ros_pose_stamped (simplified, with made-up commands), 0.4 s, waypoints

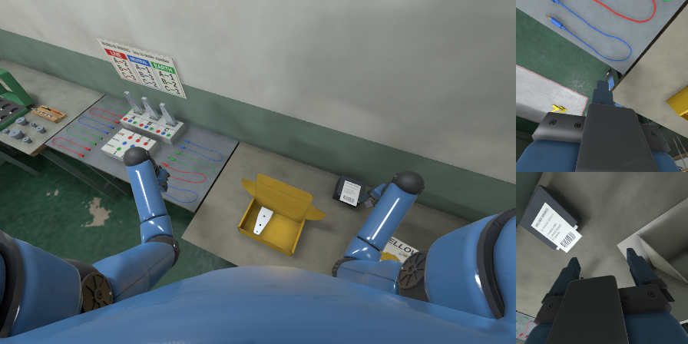R 366 -466 198, 2 -6 -100, -87 -49 2, 88. L 490 384 179, 0 1 -100, -7 -100 -1, 0. Base. Camera 99 -2 943, 52 -2 -86, -3 -100 0
right_pose: {position: {x: 0.3658, y: -0.4657, z: 0.1976}, orientation: {x: 0.863, y: -0.505, z: 0.022, w: 0.023}}
right_gripper: {position: 0.0876}
left_pose: {position: {x: 0.4904, y: 0.3842, z: 0.1789}, orientation: {x: -0.999, y: 0.036, z: 0.000, w: 0.003}}
left_gripper: {position: 0.0000}
base: {forward: 0.0000, left: 0.0000, turn_left: 0.000}

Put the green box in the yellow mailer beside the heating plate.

right_pose: {position: {x: 0.2900, y: -0.6091, z: 0.1747}, orientation: {x: 0.870, y: -0.493, z: 0.002, w: 0.003}}
left_pose: {position: {x: 0.4899, y: 0.3842, z: 0.1792}, orientation: {x: -0.999, y: 0.036, z: 0.000, w: 0.003}}
base: {forward: 0.0000, left: 0.0001, turn_left: 0.000}
